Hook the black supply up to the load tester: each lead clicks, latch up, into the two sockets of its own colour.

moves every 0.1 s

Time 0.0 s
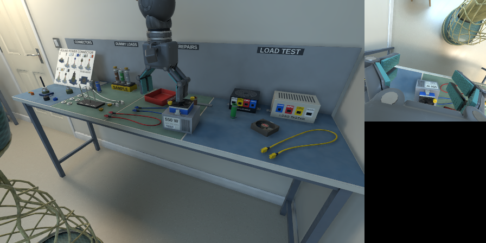C530 R485551377501600500412501548112e405411416

hold
Re502495494
Re506487484
Re508482477
Re508483479
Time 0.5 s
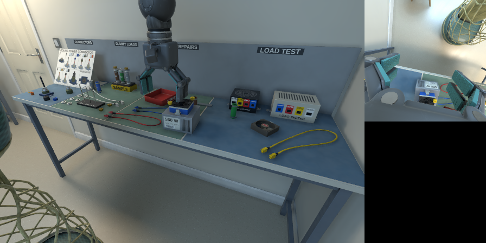C530 R485551376501600500412501548112e408407410

R499499500
hold
hold
hold
hold
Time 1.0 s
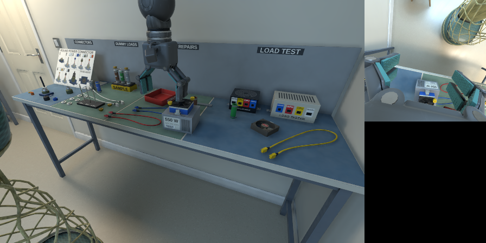C530 R485551377501600500412501548112e409405408

hold
B500500495
B501500486
B502500476
R501500498 B502500468
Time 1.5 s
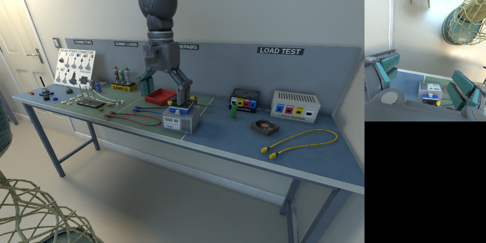C530 R487551369501600500415501553112e411405405

B502500459
B502500451
R499500499 B503500445
B504500438
B504500431
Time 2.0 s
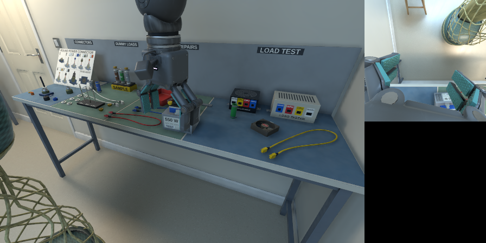C530 R491551338501600500427501569112e424405389

B504500426
B504500424
R499499499 B505500421
B505500420
B505500418
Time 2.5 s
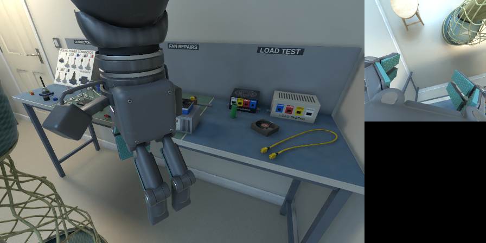C530 R485551292500600500451501587112e436405362

B504500419
B504500419
B504500423
B505500427
B504500432
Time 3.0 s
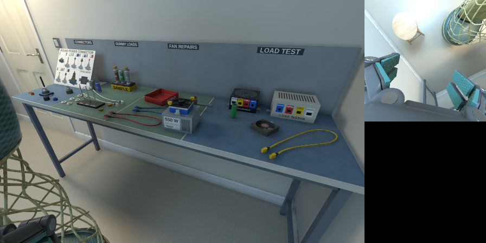C530 R467551251500600500478500598112e440405331

B504500437
B503500443
B503500451
R501500502 B503500458
B502500467
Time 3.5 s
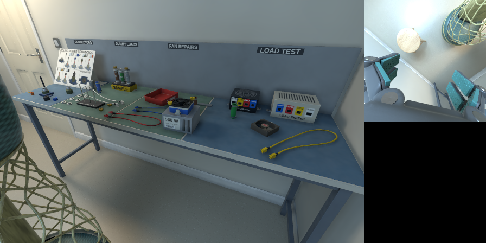C530 R449551228500600500497501600112e437405311

B501500476
B501500485
R500499501 B501500493
B508500499
B520500501
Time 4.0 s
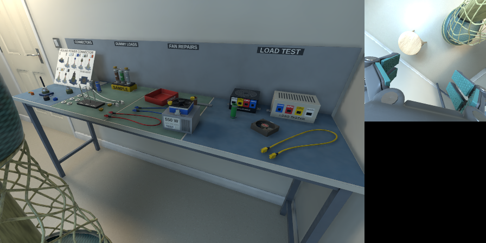C530 R446550224501600499501501600112e437405306

B533500500
B544500499
B552500499
B556500499
B557500499
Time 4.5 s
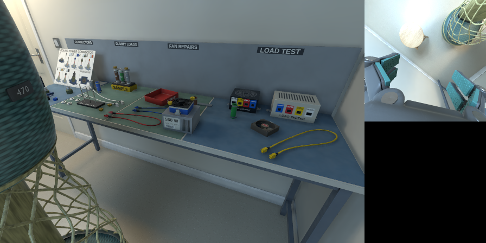C530 R473551224500600499501501600112e462405306

B554500499
B546500499
B535500500
R497498501 B523500500
B510500501
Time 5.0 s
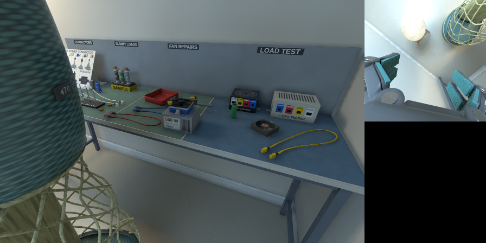C530 R493551224500600499501501600112e484405306

B502500506
B501500517
B501500528
B502500538
R502500502 B503500546
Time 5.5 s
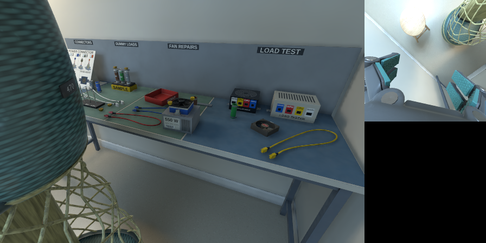C530 R504551234500600499492501600112e487405313

B503500554
B503500562
R500500501 B504500568
R501500502 B505500572
B505500576
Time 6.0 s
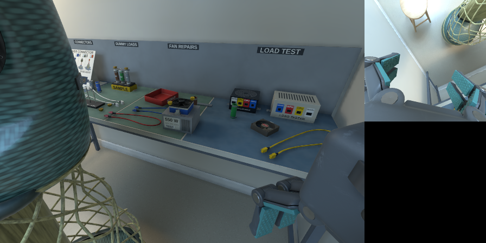C530 R529551268500600499467501594112e493405339

B505500578
B505500580
B505500579
B505500577
B505500573
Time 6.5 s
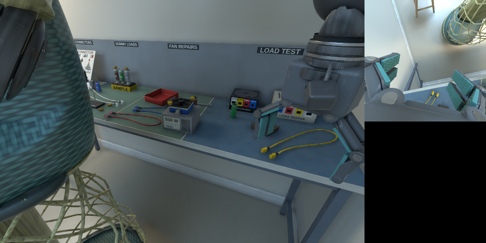C530 R547551314500600499441501581112e492405371

B505500569
B505500563
B504500556
B503500548
R499499498 B503500539
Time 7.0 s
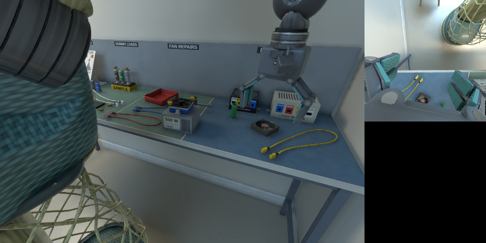C530 R552551349500600499425501566112e485405395

B502500529
R500500499 B501500518
B501500507
R500500498
hold
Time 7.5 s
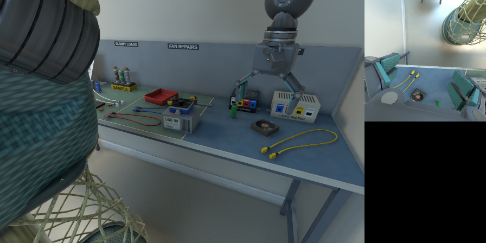C530 R552551356501600500422501563112e482405401

hold
hold
hold
hold
R500501502
R501502505501500500500
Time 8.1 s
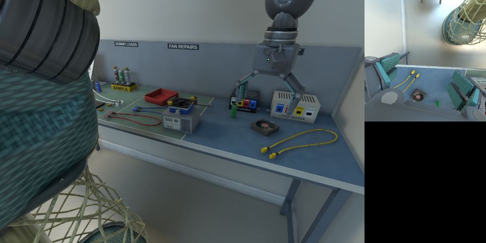C530 R552551356501600500422501563112e483405401

R501503507502499500500e503500499
R502504509503499500500e504501499
R502506512504499499500e505501499
R503507515505498499500e505501499
R503507517505498499500e506501498
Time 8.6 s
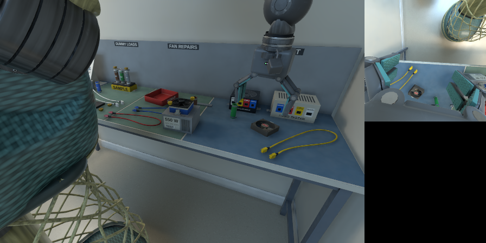C530 R553554362501600506421497561112e485406401

R503508520506498499500e507502498
R503509522507498499500e508502498
R503510524507498499500e509502497
R504510526508498499500e510502496
R505511528509498498500e512502496
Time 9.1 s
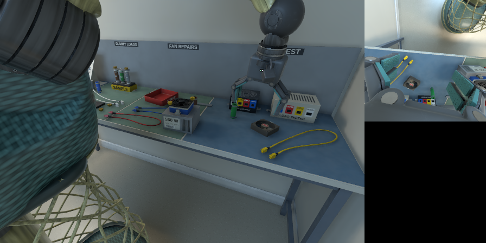C530 R554559375501598518419491557112e489407400

R505511530509498498500e512503496
R505510533510498497500e512503496
R505510535510498497500e513503496
R505510536511498497500e514503495
R506509537511499496500
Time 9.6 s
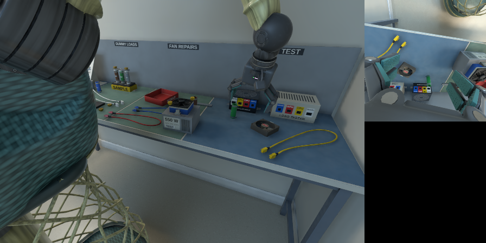C530 R557565393504594535416484552112e495410399

R506508538512499496500
R506507540512499495500
R506507540512500495500e516506495
R507506541512501494500e518506493
R508504540512502494500e517506494
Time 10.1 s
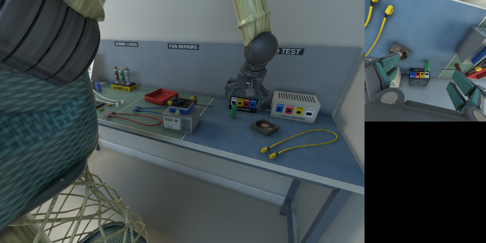C530 R559570415511583554414480548112e503413397

R508503539512502494500e517507495
R507502539512503493500e517508495
R508501538511504493500e517508494
R509500537510505493500e517508494
R509499535510506493500e517509494
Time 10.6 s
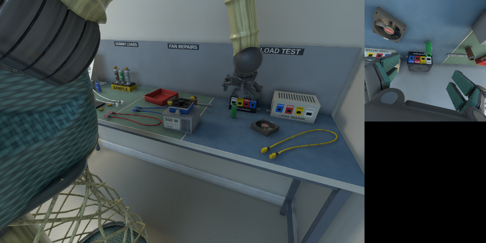C530 R563571436523569569415480549112e512417395

R509498533510507493500e517509494
R509498531509508493500e518510493
R509498528507509494500e517510493
R510498525506510494500e516509493
R509498523505511494500e517510493
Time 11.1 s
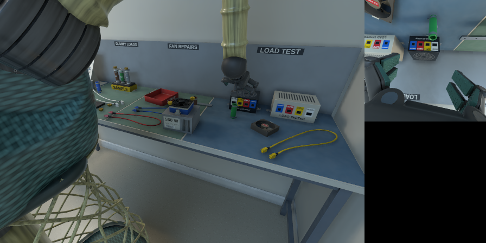C530 R567570452541555573421481559112e521422392

R508499519504511495500e517510492
R507499516502511497500e516510492
R506500514501512498500e516510492
R505500512500512498500e516510492
R504501510499512499500e515511491
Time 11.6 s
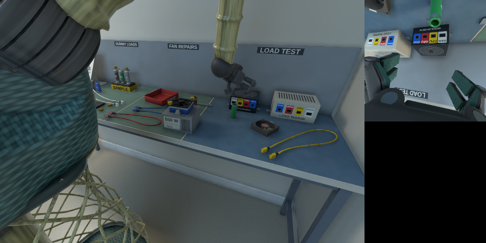C530 R571570461560549563435483574112e530427388

R502502507498512501500e514510491
R500503505497512502500e515510491
R498504504496512503500e515511491
R496505502496512504500e514511491
R495505501496511506500e513511490
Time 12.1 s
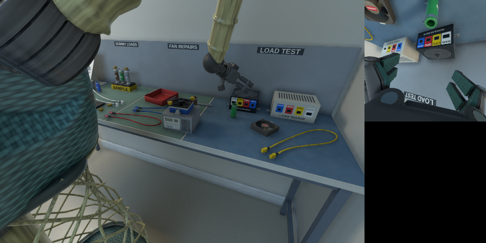C530 R571572464570555545454486588112e538433384

R495505501495511507500e514511489
R495505499495511508500e515512489
R496505499496512509500e516513488
R496505498497512511500e517514485
R498505497498512512500e517515484
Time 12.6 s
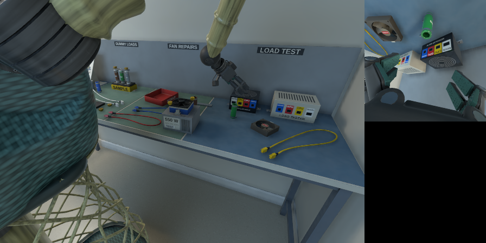C530 R568575463568570524477489597112e546439378

R499504497498512512500e518516483
R500503497499513512500e517517483
R501504496499513513500e517517481
R501503496499512514500e517518480
R501501496500512514500e516517480
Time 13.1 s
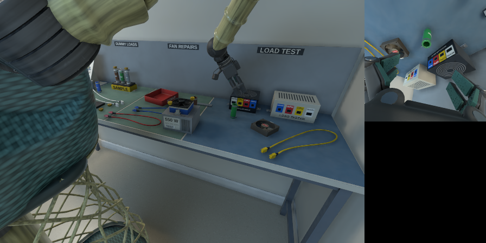C530 R569577462553585507503490599112e556448369

R501501495501512513500e514516480
R501499496501510513500e513515481
R500498496501509513500e512515481
R500498497501509513500e511515483
R500497497501508512500
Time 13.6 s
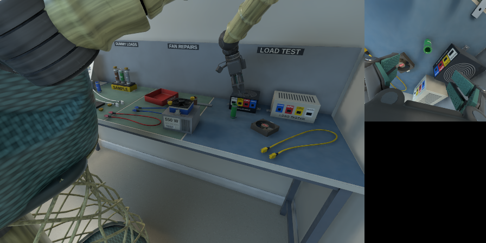C530 R569577459531595499525493597112e563457359

R500496498501507511500
R499496498501506510500e508513485
R499496499502506510500
R500496498502505509500
R500495499502504508500
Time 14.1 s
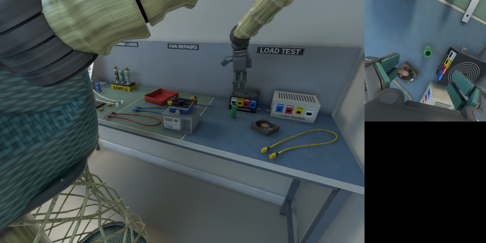C530 R569575458512599498537497593112e567463352

R500495499501504507500
R499496500501503506500
R499497500501502505500
R500497500501502503500
R501498500501501502500
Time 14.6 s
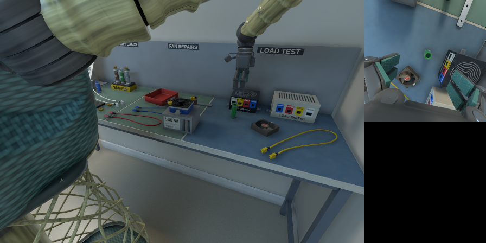C530 R569573458501600500542500591112e569465348

hold
R499499500
hold
hold
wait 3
R498499501
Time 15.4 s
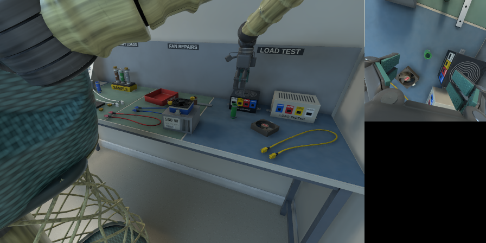C530 R569573458500600500542500591112e569465348

hold
hold
R500500500
hold
R500500500500500500460
R499500500500500500460
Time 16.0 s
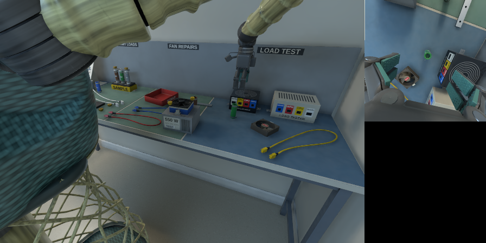C530 R569573458500600500542500591109e569465348

R499499500500500500460
R499499500500500500460
R500500501500500500468
hold
R499500500
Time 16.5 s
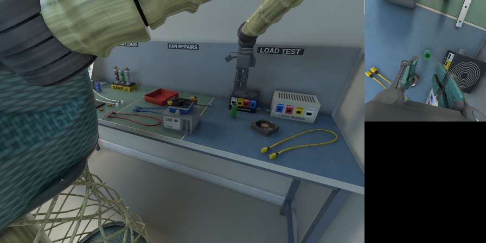C530 R569573458500600500542500591044e569466348

R499499500
R499501500
R498512502
R496524504
R494537507
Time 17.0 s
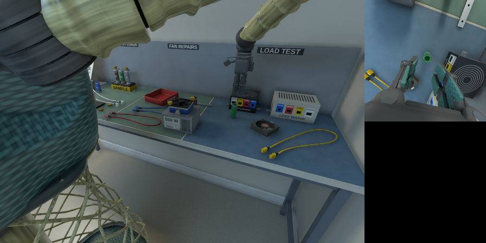C530 R568580459500600500542500591044e569468350

R494542507
R495539504
R498530502
R499522501
R499517500
